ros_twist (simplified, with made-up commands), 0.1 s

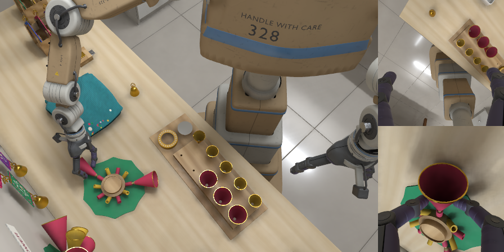R 323 -542 35, 41 12 -90, -89 24 -38, 33, tips 0 -26 145, 0 24 146. L 400 91 426, 0 0 -100, 0 -100 0, 126, tips 0 75 146, 0 -74 147. Base. Camera 658 -201 1130, -43 -2 -90, -9 100 2

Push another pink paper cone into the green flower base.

right_twist: {linear: {x: -0.005, y: -0.002, z: 0.015}, angular: {x: 0.00, y: 0.00, z: 0.00}}
right_gripper: {position: 0.036}
right_thumb: {thumb_x: 0.000, thumb_y: 0.000, thumb_z: 0.000}
right_index: {index_x: 0.000, index_y: 0.005, index_z: 0.011}
left_twist: {linear: {x: 0.000, y: 0.000, z: 0.000}, angular: {x: 0.00, y: 0.00, z: 0.00}}
left_gripper: {position: 0.126}
left_thumb: {thumb_x: 0.000, thumb_y: 0.000, thumb_z: 0.000}
left_index: {index_x: 0.000, index_y: 0.000, index_z: 0.000}
cmd_vel: {linear: {x: 0.000, y: 0.000}, angular: {z: 0.00}}
